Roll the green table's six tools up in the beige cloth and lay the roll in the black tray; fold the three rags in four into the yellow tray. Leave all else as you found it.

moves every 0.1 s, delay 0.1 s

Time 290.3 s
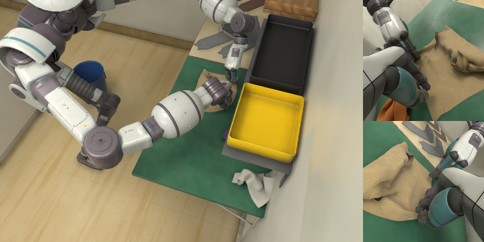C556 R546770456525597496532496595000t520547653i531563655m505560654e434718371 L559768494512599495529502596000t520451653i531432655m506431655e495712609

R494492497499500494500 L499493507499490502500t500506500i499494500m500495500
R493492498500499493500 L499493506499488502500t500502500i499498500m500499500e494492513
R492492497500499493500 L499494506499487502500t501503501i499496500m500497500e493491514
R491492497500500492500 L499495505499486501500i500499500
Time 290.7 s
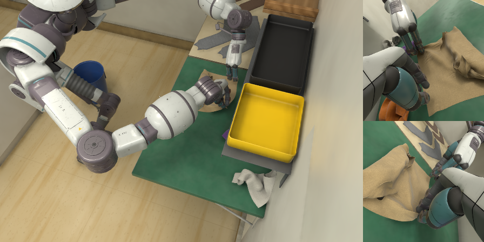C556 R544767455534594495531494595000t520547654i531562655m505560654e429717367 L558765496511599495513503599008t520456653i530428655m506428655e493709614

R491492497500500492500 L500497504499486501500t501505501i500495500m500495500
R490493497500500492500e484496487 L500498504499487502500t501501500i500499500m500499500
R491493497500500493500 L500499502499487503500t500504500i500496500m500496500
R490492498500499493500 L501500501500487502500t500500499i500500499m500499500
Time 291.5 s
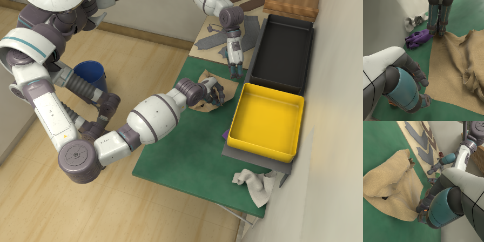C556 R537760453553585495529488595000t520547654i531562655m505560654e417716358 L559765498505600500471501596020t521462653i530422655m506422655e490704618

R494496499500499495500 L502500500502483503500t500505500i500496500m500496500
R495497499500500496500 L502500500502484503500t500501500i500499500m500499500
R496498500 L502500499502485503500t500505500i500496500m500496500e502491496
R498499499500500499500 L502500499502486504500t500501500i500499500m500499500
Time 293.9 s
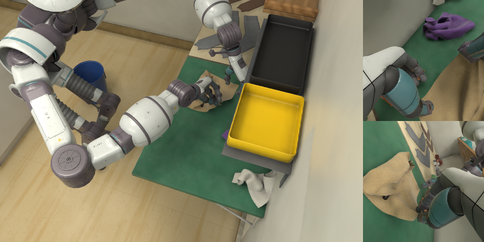C556 R535759452559581495528486595000t520547654i531562655m505560654e413717355 L558767476487599511429483568049t521476653i530407655m506407655e501696594

L493506483502500501500
L492508484502500501500
L492508486502500502500
L492507489
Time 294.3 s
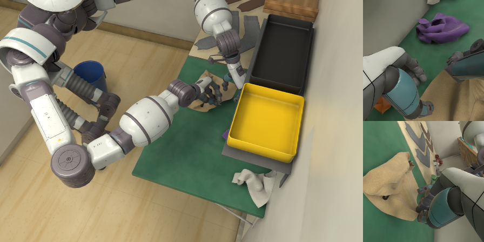C556 R535758453559581495528486595000t520547654i531562655m505560654e413717355 L555770470485598514429479567050t521477653i530407654m506407654e503697586

L493505493501500501500
L492503498501500501500e501498496
L491501501501500502500e500496499
L490500503501500502500
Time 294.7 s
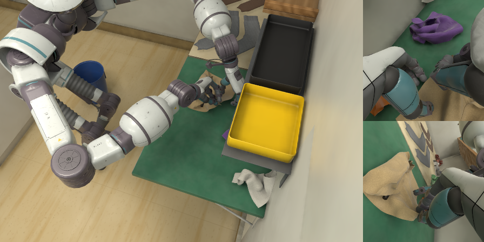C556 R535758453559581495528486595000t520547654i531562655m505560654e413717355 L551772468483597516429477567050t521477653i530407654m506407654e503697585

L488500504501500501500
L487500505502500501500
L487500505502500502500
L490500504
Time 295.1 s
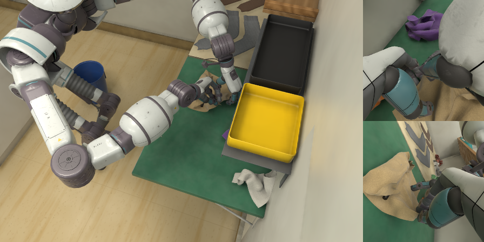C556 R535758453559581495528486595000t520547654i531562655m505560654e413717355 L546772470481597518430474566050t521477653i530407654m506407654e502696587

L493500503501500501500
L497500503501500501500
L500499504
L502499507501500501500
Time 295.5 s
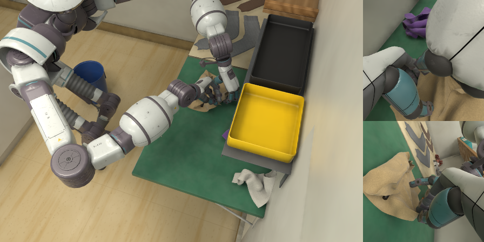C556 R535758452559581495528486595000t520547654i531562655m505560654e413717355 L544772472480596519430473566050t521477653i530407654m506407654e502696588

L502499510
L503498512501500501500e497496509
L504498514e497496509
L505497515
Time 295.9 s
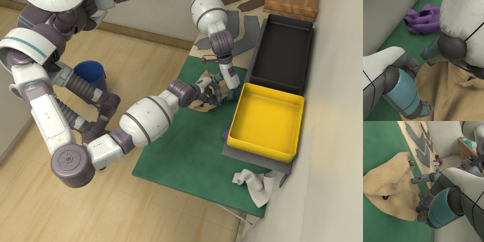C556 R535758453559581495528486595000t520547654i531562655m505560654e413717355 L546771477479596520430471566050t521477653i530407654m506407654e501695591

L505498515500500501500
L505498514501500501500
L505498514501500501500
L504497514501500501500
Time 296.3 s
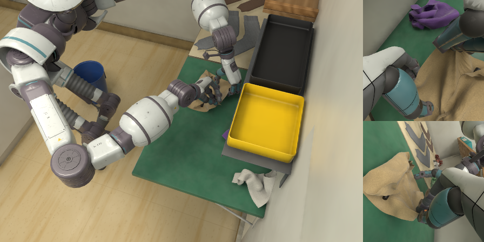C556 R535759453559581495528486595000t520547654i531562655m505560654e413717355 L548770483478595520431470566050t521477653i530407654m506407654e500695595

L504496514501500501500
L504495513502500502500
L504495513e498494504
L503496511501500501500
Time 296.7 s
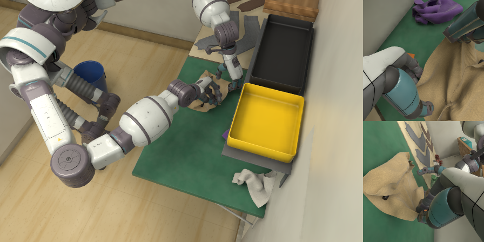C556 R535758453559581495528486595000t520547654i531562655m505560654e413717355 L549768488476594522431467565050t521477653i530407654m506407654e499694598

L502497508501500501500
hold
hold
L500500500
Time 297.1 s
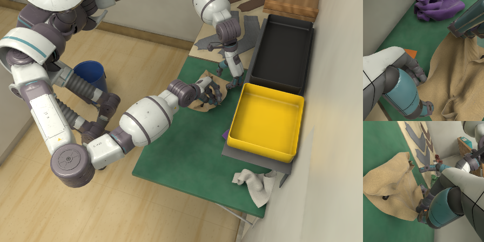C556 R535759453559581495528486595000t520547654i531562655m505560654e413717355 L550768490475594523432466565050t521477653i530407654m506407654e498694599

hold
hold
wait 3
L500501500499500499500t500499500
L500502501t500500501
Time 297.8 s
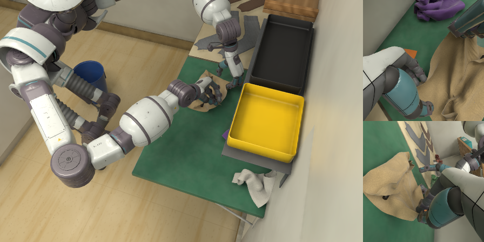C556 R535758452559581495528486595000t520547654i531562655m505560654e413717355 L550768491475594523432467565050t521477653i530407654m506407654e498694600

L499504502498500498500t500499500
L499505501498500497500i500501500m500501500
L499505502497500497500
L499505502497500498500t500498500m500502500
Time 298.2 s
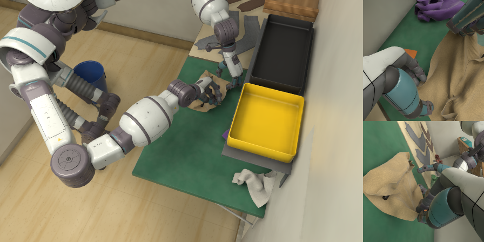C556 R535758453559581495528486595000t520547654i531562655m505560654e413717355 L549769491479596520431471566048t521476653i530408654m506407654e497695602

L499504501498500498500t500496500i500504500m500505500
L500503499498500498500t500496500i500505500m500505500
L500502499498500498500t500496500m500505500
L500502499t500496500i500505500m500505500
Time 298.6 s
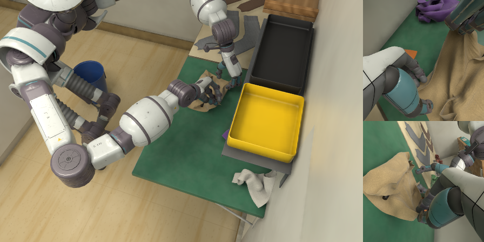C556 R535758452559581495528486595000t520547654i531562655m505560654e413717355 L549771491481597517430475567040t522473653i530412654m506413654e496696605

L500501499499500499500i500504500m500505500
L501501499499500498500t500497500i500504500m500505500
L501501499499500498500t500496500i500505500m500505500
L501501499498500499500m500505500
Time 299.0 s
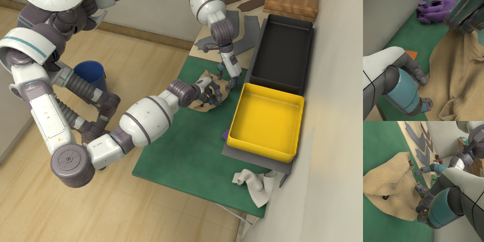C556 R535758453559581495528486595000t520547654i531562655m505560654e413717355 L550771490484597515429477567031t522469653i530417654m506419655e496697605

L502501498498500499500t500496500i500505500m500505500
Lt500496500i500505500m500505500
L501501498499500499500t500496500i500505500m500505500
L501501498499500498500t499496500i500505500m500505500
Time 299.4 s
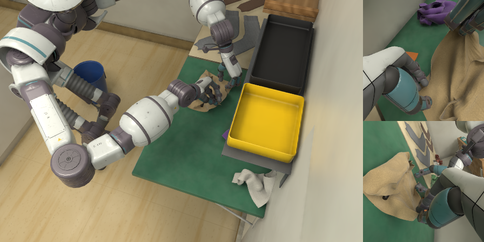C556 R535758453559581495528486595000t520547654i531562655m505560654e413717355 L550772490485598513429480568020t522464653i530423655m506425655e496698606

L501501499t499496500i500505500m500505500
L501500499499500499500t500496500i500505500m500505500
L501500499t500495500i500505500m500505500
L501501499499500499500t500495500i500505500m500505500
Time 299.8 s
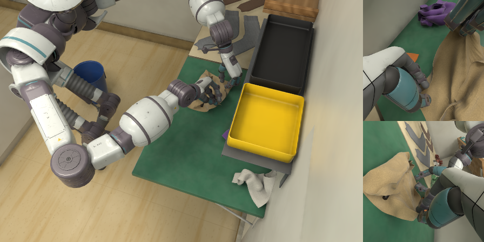C556 R535758453559581495528486595000t520547654i531562655m505560654e413717355 L551772489486598512429482568009t522460653i530429655m506431655e496698606

L501501499t500495500i500505500m500505500
Lt500495500i500506500m500506500
L500500499t500495500i500506500m500506500
Lt500495500i500506500
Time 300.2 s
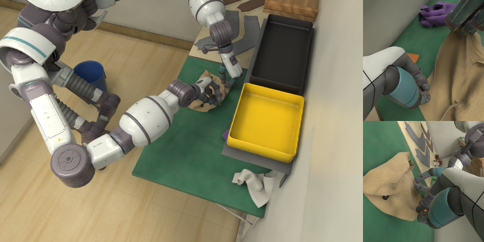C556 R535758453559581495528486595000t520547654i531562655m505560654e413717355 L551772489487598512429483568000t522453653i530435655m506438655e496698606

Lt500495500i500505499
Lt500495500
Lt500494499
Lt500493499
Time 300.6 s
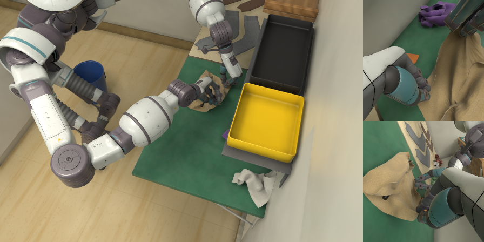C556 R535758453559581495528486595000t520547654i531562655m505560654e413717355 L551772489487598512429483568000t521451654i530437655m506439655e496698606

Lt501491497i499507497m500502498
Lt502484494i499512495m501505497
Lt503476490i498518493m501507496
Lt503475490i498518492m501507496
hold
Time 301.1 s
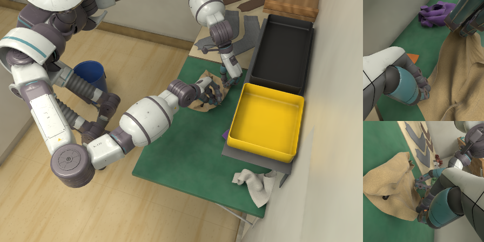C556 R535758453559581495528486595000t520547654i531562655m505560654e413717355 L551772489487598512429483568000t520449653i528437655m506441654e496698606

Li502519492
hold
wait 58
L501498501t504478491i503518493m500505497
L502495501t503486495i503512496m500502499
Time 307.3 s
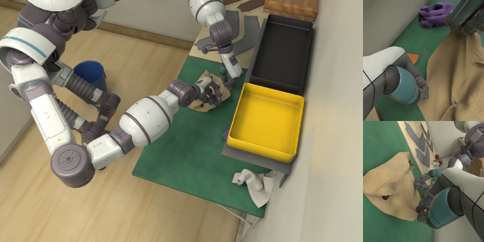C556 R535758453559581495528486595000t520547654i531562655m505560654e413717355 L551772489487598512429483568000t519449653i526436655m506441654e496698606

L502491502t502499499i502500499m500494500
L502489502t501500500i500498499m500495501
L503488503t501503500i500494500m500492501e498492503
L503488503t501499500i501493502m500497501
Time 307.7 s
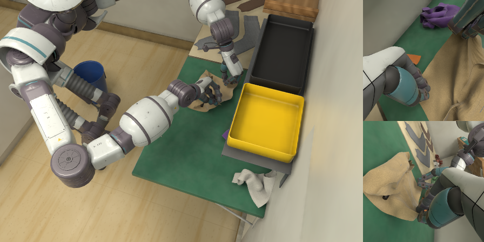C556 R535758453559581495528486595000t520547654i531562655m505560654e413717355 L552768490487598512429483568000t520451654i530438655m506436654e496696607

R499499500 L503489504499500499500t501502500i500492501m500495500
R499499501500500499500 L503490505t501500500i500499499m500499500
R497498503500500498500 L504490506499500499500t501504500i500497499m500496500
R496498504500500497500 L504490506498500498500t500501500i500501499m500499500
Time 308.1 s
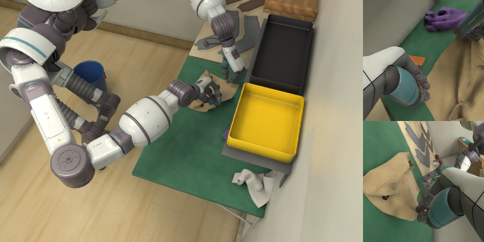C556 R534758453559580495528486595000t520547654i531562655m505560654e413717355 L553764491488599511428484568000t521452653i530431655m506432654e495695609

R495498504500500496500 L504490506497500497500t500504500i500497500m500496500
R494498505500500495500 L504490507497500497500t500501500i500500499m500499500
R493497506500500495500 L503491506497500497500t500504500i500496500m500496500
R492496506500500495500e494503497 L503492506497500497500t500501500i500499500m500499500
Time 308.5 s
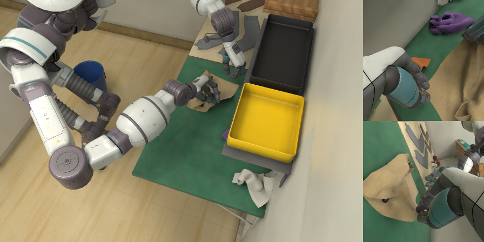C556 R532757455564577495527484595000t520547654i531562655m505560654e411719354 L555760494492599507428490569005t521455653i530430654m506429654e492695613

R492496507501500495500e494503497 L502494504497500497500t500504500i500495500m500496500
R492496507501500494500e493506497 L501495503498500497500t500501500i500499500m500499500
R492497507501500494500e494509498 L499496502498500497500t500504500i500496500m500496500
R492497506500500494500 L499496501497500498500t500501500i500499500m500499500
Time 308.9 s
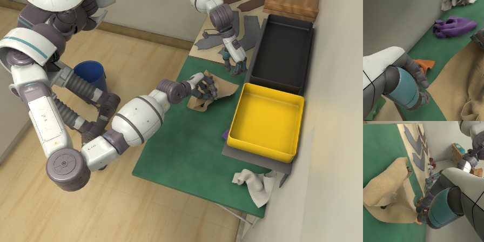C556 R529755458570571495526481595000t520547654i531562655m505560654e408721353 L556757495497600503428495569011t521458653i530426655m506426654e491695616

R492497506500500495500 L498497501497499498500t500505500i500496500m500496500
R493497505500500495500 L497497502498499497500t500501500i500499500m500499500
R495497504501500496500 L496497502498499497500t500504500i500496500m500496500
R495498504501500497500 L496497501497499497500t500501500i500499500m500499500
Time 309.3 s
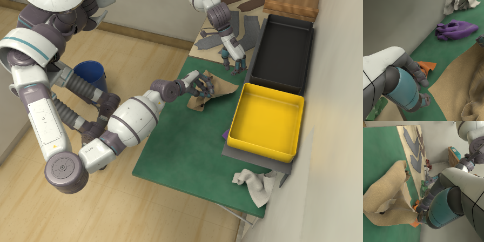C556 R526754460575566495524479595000t520547654i531562655m505560654e406725352 L555756496500600500427501568018t521461653i530423655m506423654e489696620

R497498503500500497500 L496498501498498498500t500504500i500496500m500496500e496497506
R498499502 L497498501498498498500t501501500i500499500m500499500
L498498501t501504500i500496500m500496500
Lt500507500i500494500m500494500
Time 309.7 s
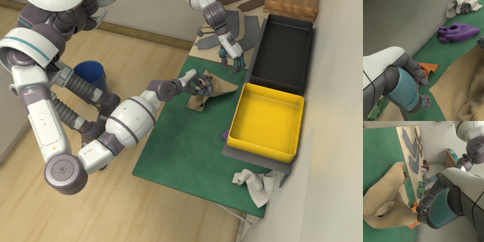C556 R525753461577564496524478595000t520547654i531562655m505560654e405727352 L554755496504600496425505566023t521464653i530420655m506420654e487695622

Lt500510500i500490500m500490500
L500500500t500511500i500489500m500489500
Lt500511500i500488500m500489500
Lt500512500i500489500m500489500
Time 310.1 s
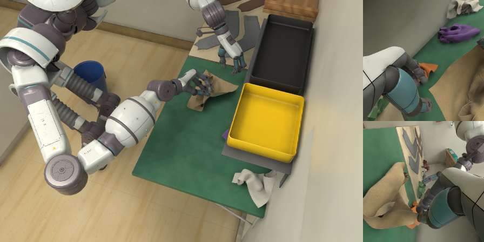C556 R525753461577564495524478595000t520547654i531562655m505560654e405727352 L554755496504600496425505566045t521474653i530409655m506409654e487695622

Lt500512500i500489500m500489500
Lt500508500
hold
hold
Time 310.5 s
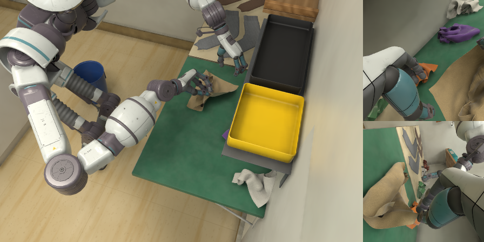C556 R525753461577564495524478595000t520547654i531562655m505560654e405727352 L554755496504600496425505566069t521486653i530397655m506397654e487695622

L501501498t500499500i500501500m500501500
L502502495i500502500m500502500
L503504490501500502500
L504506486503500503500t500498500
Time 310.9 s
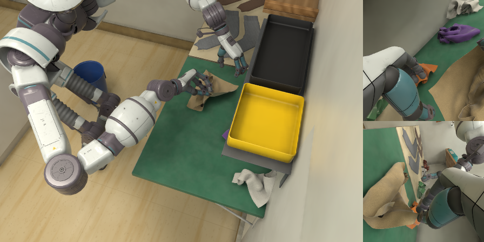C556 R525753461577564495524478595000t520547654i531562655m505560654e405727352 L554756494503600497425504566067t521486653i530398655m506398654e489696620

L505508482503500503500i500501500
L505509481503500503500t501493500i500504500m500502500
L504509481504500504500t500498500i500502500
L504509481504500504500t500495500i500504500m500502500
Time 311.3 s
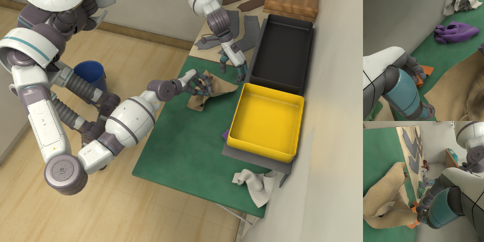C556 R525753461577564495524478595000t520547654i531562655m505560654e405727352 L556759487497600502425497567061t522482653i530401655m506400654e494695610

L502509482504500504500t500501500i500501500e511496475
L500509484504500504500m500502500
L498509486504500504500
L497510487503500504500m500501500
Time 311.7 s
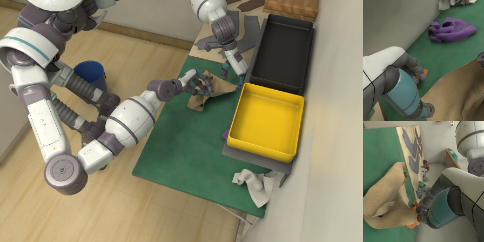C556 R525753461577564495524478595000t520547654i531562655m505560654e405727352 L556763480491599508426488566060t521482653i530402655m506402654e498695600

L496511488504500504500
L495512487504500505500
L495512488504500505500
L494511490504500505500
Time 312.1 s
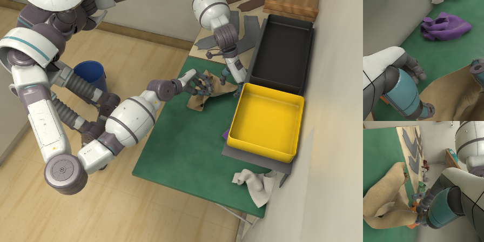C556 R525753461577564495524478595000t520547654i531562655m505560654e405727352 L554768475484598513427480565060t521482653i530402655m506402654e501696592

L495508493504500504500
L495505496504500503500
R500500500 L494502499503500503500e502496492
L492501501503500503500e501495495
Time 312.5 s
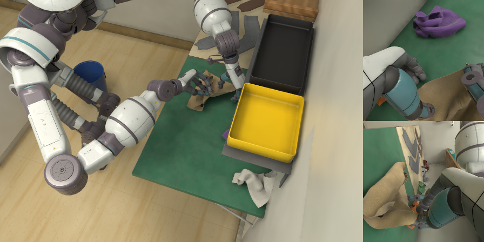C556 R525753461577564495524478595000t520547654i531562655m505560654e405727352 L551770474479596518428472564060t521482653i530402655m506402654e502696587

L490501503502500503500e500496499
L487500504502500503500
L484500506502500502500
L483500506502500502500
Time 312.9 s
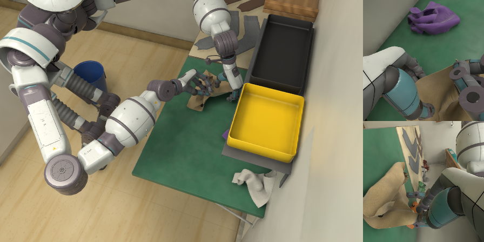C556 R525753461577564496524478595000t520547654i531562655m505560654e405727352 L546770475475595521429468563060t521482653i530402655m506402654e502694588

L484501505502500502500
L486500504502500502500
L490500503502500502500
L494500503501500502500
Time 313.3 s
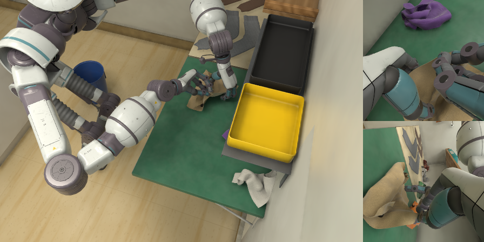C556 R525753461577564496524478595000t520547654i531562655m505560654e405727352 L540770477473593524430464562060t521482653i530402655m506402654e501694590

L497500503501500502500
L501500505
L504499508501500501500
L505499512501500501500
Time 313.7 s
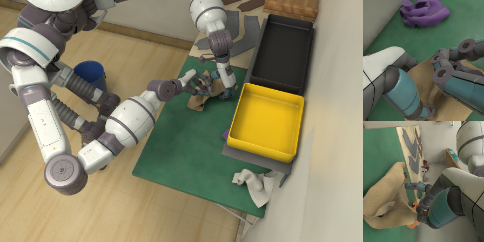C556 R525753461577564496524478595000t520547654i531562655m505560654e405727352 L540770479471593525431462561060t521482653i530402655m506402654e501694591

L506499514501500501500e498497506
L507499515501500501500
L507498514
L506498513
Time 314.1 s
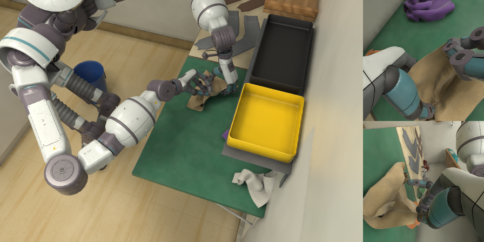C556 R525753461577564496524478595000t520547654i531562655m505560654e405727352 L542770485470592526431461561060t521482653i530402655m506402654e500694594

L504499510
L503499507501500501500
hold
hold
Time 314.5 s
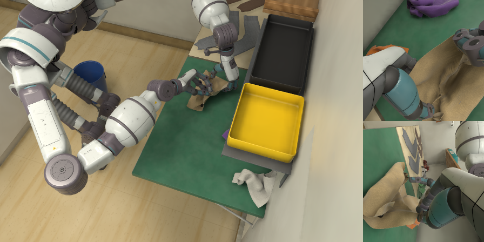C556 R525753461577564495524478595000t520547654i531562655m505560654e405727352 L544769489469591526432459561060t521482653i530402655m506402654e499694596

L500500500
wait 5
Lt500498500i500502500m500502500
L501500500t500495500i500505500m500505500
L502500499
L503500499t500495500i500505500m500505500
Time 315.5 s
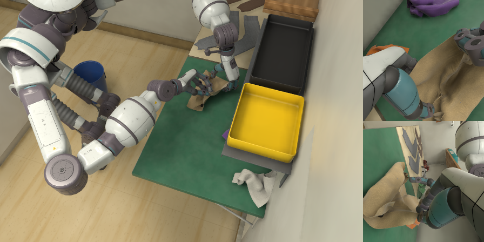C556 R525753461577564495524478595000t520547654i531562655m505560654e405727352 L544769489469591527432459561055t521480653i530405655m506405654e500694596

L503499499499500499500t500496500i500505500m500505500
L503499500t500496500i500505500m500505500
L502499500499500499500t500496500i500505500m500505500
L502499500499500499500t500496500i500505500m500505500
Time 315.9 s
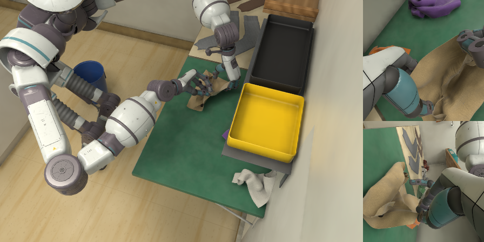C556 R525753461577564496524478595000t520547654i531562655m505560654e405727352 L545769488470592526431461561044t522475653i530411655m506411654e500694596

L503499499499500499500t500495500i500505500m500505500
L503499499499500499500t500495500i500505500m500505500
L503499499499500498500t500495500i500505500m500505500
L503499500499500498500t500495500i500505500m500505500
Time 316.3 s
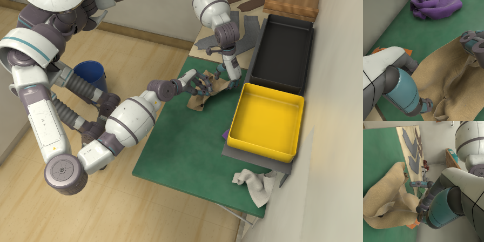C556 R525753461577564496524478595000t520547654i531562655m505560654e405727352 L546769488472593525431462562033t522470654i530417655m506417654e499694597

L503499500499500499500t500495500i500506500m500505500
L502499500498500499500t499495500i500506500m500505500
L502499500t499495500i500506500m500505500
L503499500499500498500t500495500i500506500m500505500
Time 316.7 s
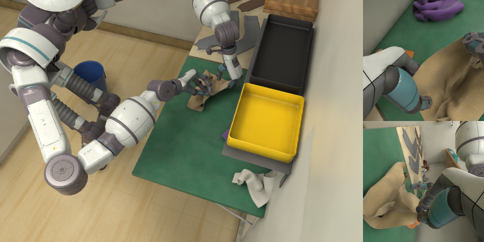C556 R525753461577564496524478595000t520547654i531562655m505560654e405727352 L548768488474594523430465562020t522464654i530424655m506423655e499695598

L503499500499500498500t500494500i500506500m500505500e499497502
L502499500t500494500i500506500m500505500e499498502
L502499500499500499500t500494500i500506500m500505500e499498502
L502499500499500499500t500494500i500506500m500505500
